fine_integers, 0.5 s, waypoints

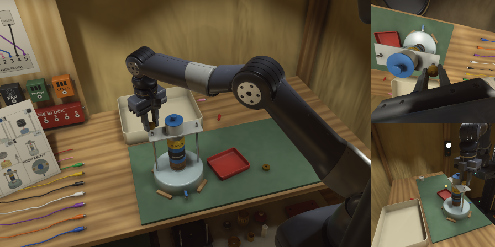R 525 437 1084, 0 0 -100, -47 88 0, 25. Base. Camera -299 498 1761, 75 -16 -64, -24 -97 -5
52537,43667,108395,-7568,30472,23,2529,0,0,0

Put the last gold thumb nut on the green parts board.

55077,39745,112975,-1949,31341,6,2042,-1,-1,0
